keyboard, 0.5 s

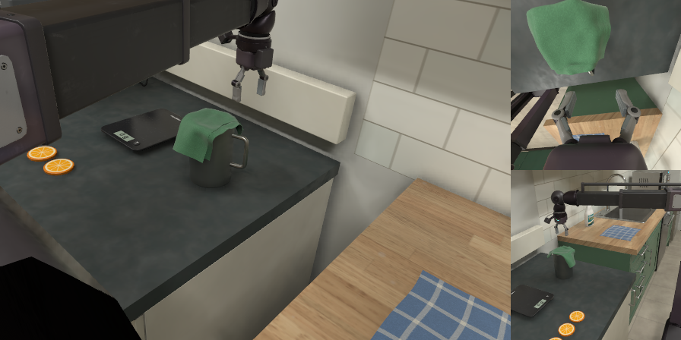R 16 316 796, 0 100 0, 73 0 69, 57. Camera 1398, 5 53 85, 100 -9 0

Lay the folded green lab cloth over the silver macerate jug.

> d27 s91 z13
